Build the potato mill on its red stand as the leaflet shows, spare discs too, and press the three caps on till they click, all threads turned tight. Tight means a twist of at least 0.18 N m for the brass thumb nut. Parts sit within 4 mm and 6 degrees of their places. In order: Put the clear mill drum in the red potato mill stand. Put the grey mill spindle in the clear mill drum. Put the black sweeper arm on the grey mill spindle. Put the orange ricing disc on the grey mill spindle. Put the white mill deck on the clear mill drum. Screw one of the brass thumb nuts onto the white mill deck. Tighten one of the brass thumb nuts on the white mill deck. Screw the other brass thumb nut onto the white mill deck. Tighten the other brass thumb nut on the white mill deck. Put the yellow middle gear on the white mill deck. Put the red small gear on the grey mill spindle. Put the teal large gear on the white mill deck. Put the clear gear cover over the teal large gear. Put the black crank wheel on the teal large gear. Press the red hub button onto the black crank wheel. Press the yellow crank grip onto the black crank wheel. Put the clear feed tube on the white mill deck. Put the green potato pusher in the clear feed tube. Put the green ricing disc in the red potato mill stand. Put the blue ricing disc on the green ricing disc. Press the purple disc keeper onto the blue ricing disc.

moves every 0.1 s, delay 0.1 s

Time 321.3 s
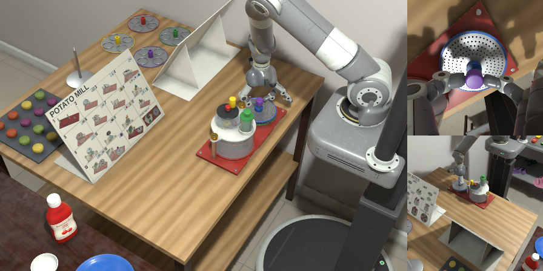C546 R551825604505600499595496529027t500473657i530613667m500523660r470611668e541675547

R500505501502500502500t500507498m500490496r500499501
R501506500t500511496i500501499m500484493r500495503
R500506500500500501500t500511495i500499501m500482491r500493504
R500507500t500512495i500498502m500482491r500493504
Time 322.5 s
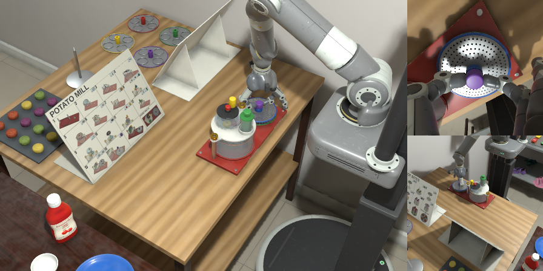C546 R551830604503600501596497529023t500475657i530603673m500521659r470595676e541677551

R500509500499500501500i500496502
R500512500i500495502
hold
Ri500496502r500500501
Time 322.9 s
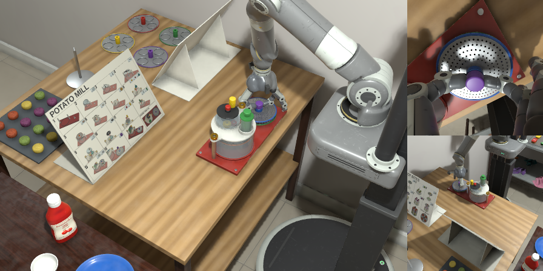C546 R550831604501600500596499529022t500476655i530597675m500521657r470595676e541678553

hold
hold
R501503500
R501499500
R501495500
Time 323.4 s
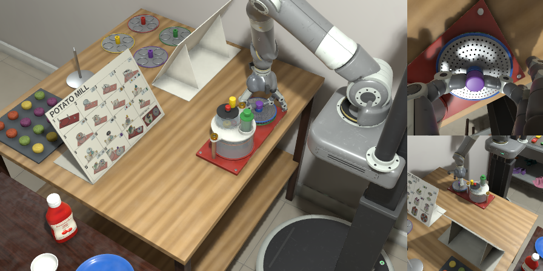C546 R551831604502600500596498529022t500476655i530596676m500521658r470595677e542677552

R501493500
R500494500
hold
Rt500512494i500499500m500481489
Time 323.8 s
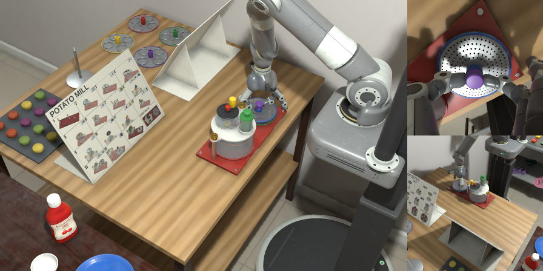C546 R551829604502600500596498529023t500475658i530595676m500522660r470595677e542677551

hold
Rt500509495m500485492
Rt500503499i500501500m500494498
Rt500499500m500501500
Rt500498500m500502500
R501498500t500497499m500503499
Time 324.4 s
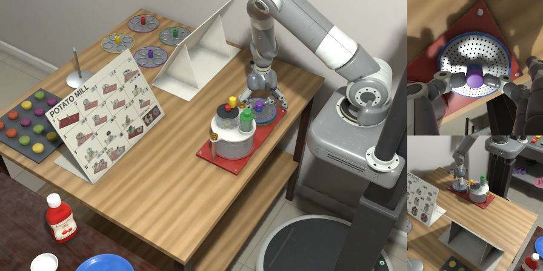C546 R551829604502600500596498529027t500473659i530596676m500524662r470595677e542676551

Rt500496500m500503499
Rt500491501i500514492m500508499r500514492
R500500500t500494499i500517490r500521488
Rt500496499i500516490m500505499r500522486
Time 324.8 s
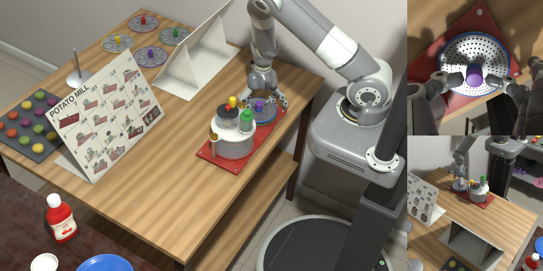C546 R551828604502600500596498529040t500467659i530606671m500530660r470607671e542676551

Rt500499499i500516489r500514490
R500499500i500513490r500506495
R500494500r500505496
R500488500i500503497r500505496
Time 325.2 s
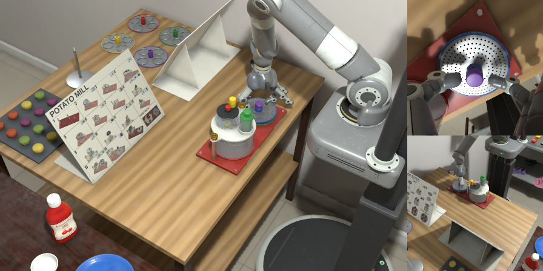C546 R551827604502600500596498529043t500466657i530621660m500532660r470618663e543675550

R500486500i500504496r500505496
R500488499r500504496
R500493500r500503497
Ri500505496
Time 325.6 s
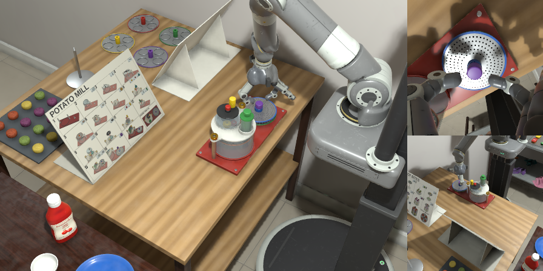C546 R551822604502600500596498529043t500466658i530621660m500532660r470623658e544672548

R500500500
hold
R500498500t500497501i500501499m500504502
R501489501t500494508m500512515
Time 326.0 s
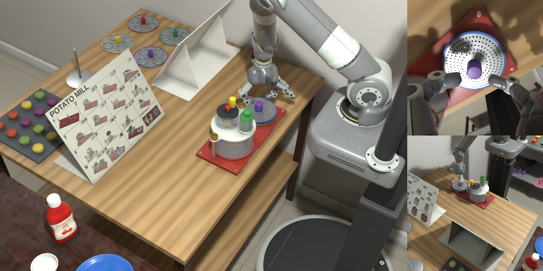C546 R551822604502600500596498529044t500465658i530625656m500533660r470624657e544672547

R502479503t500480518m500515516
R503475504t500479516m500518513
R504475505
R503475505
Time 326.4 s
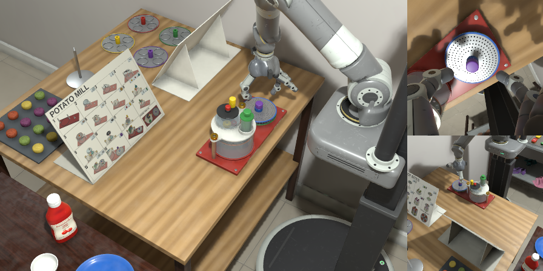C546 R552812605501600500596499529085t500444676i530625656m500553677r470624657e549666543

R503475505
R503475505
R503475505
R503476505
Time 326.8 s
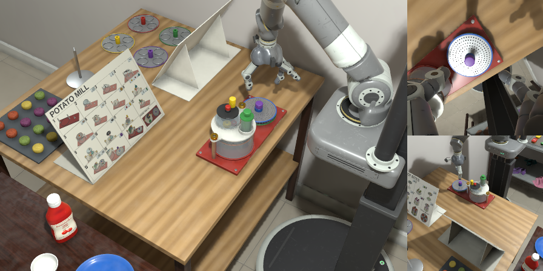C546 R553800607501600500596499529089t500442676i530625657m500555678r470624657e554660539

R504476505
R503475505
R503475505
R503475505
